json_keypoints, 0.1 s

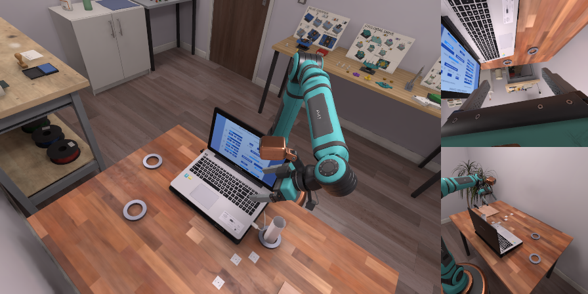R 570 14 321, -1 -74 -68, 100 -1 0, 110. Base. Camera 1045 27 916, -66 -23 -71, -42 90 11
{"arm": {"points": [571.3, 102.6, 402.2, 505.2, 15.2, 320.8, 635.2, 13.5, 321.0]}, "base": [0.0, 0.0, 0.000]}

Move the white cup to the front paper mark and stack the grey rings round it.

{"arm": {"points": [590.9, 43.7, 409.2, 526.5, -45.6, 328.6, 656.4, -45.0, 328.9]}}
